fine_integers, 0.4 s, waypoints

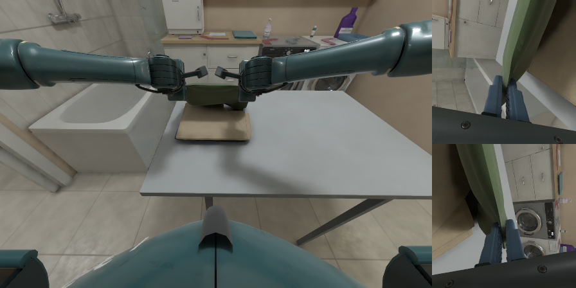R 631 -93 973, 87 2 -50, 50 0 87, 8. L 634 120 974, 87 1 -49, -49 -1 -87, 7. Base. Head 0 45. Camera 111 0 1195, 71 0 -71, 0 -100 0
63097,-9280,97251,15811,15937,9380,776,63427,11998,97438,-15851,15693,-9147,733,0,0,0,-14,7844

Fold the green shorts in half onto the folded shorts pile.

61244,-9323,96295,15821,15933,9378,706,61696,12032,96567,-15840,15675,-9139,461,1,-5,0,-1,7844
